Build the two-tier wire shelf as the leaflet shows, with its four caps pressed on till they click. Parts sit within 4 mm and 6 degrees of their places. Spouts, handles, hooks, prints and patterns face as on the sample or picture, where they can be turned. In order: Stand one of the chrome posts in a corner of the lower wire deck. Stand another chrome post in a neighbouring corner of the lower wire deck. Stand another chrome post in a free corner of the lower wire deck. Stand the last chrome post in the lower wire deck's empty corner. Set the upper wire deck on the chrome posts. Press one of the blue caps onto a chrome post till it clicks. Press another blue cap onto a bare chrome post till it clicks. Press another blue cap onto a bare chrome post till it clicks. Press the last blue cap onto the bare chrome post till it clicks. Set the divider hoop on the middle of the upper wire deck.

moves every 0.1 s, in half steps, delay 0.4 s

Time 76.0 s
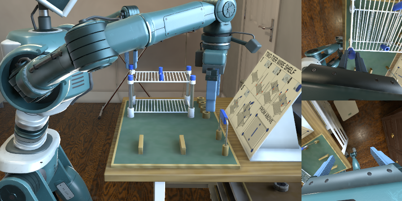C519 R538572452500600500474500403110e473532418 L482589609501600499599499483021e432559663

L499510590e459510498
L498524594e459512496
L498540566e466512496
L500542534
L501526511
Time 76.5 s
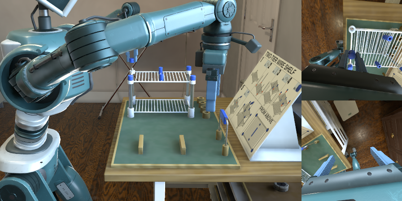C519 R538572452500600500474500403110e473531418 L481587633500600500599500483021e420565663

hold
hold
L498508499
L499518497
L499522497
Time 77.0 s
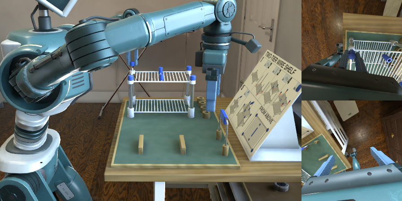C519 R538572452500600500474500403110e473532418 L481595648500600500599500483021e412568662

L500522500
L500522500
L500522500
L498526499
L499532502
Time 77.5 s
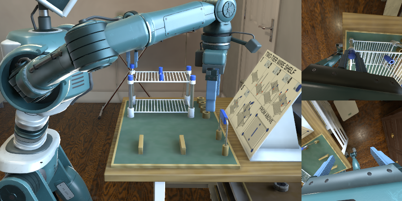C519 R538572452500600500474500403110e473532418 L481598647500600501599500483021e411568662

L499534502
hold
hold
hold
L499512504
